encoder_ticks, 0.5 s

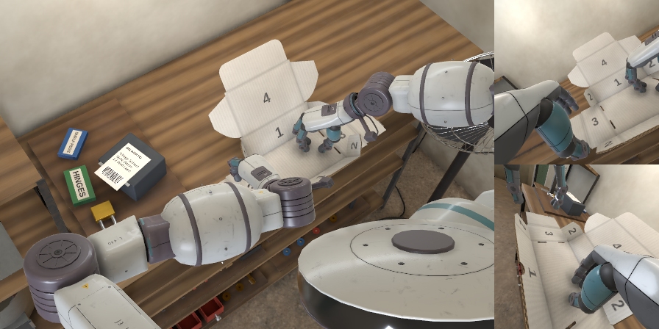R joints 43 87 -60 109 92 -27 -23, 519 -476 883, 0 0 -100, 81 58 0, 20, tips 22 37 153, 30 78 154, 6 78 154. L joints 86 7 -102 116 22 -95 107, 496 -234 955, 16 -9 -98, -98 10 -17, 75, tips 22 -10 154, 30 -105 155, 6 -106 154. Torso joints 539. Base. Camera 26 310 2158, 37 -40 -84, -68 -74 5
2542,3043,1363,3290,3096,1743,1788,20,22,37,153,30,78,154,6,78,154,3029,2131,883,3373,2301,969,3269,75,22,-10,154,30,-105,155,6,-106,154,539,0,0,2048

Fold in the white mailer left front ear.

2541,3041,1362,3288,3093,1744,1788,21,22,38,154,30,81,155,6,78,154,2970,2064,677,3372,1865,827,3292,74,21,-11,154,30,-105,155,6,-105,154,538,0,0,2048
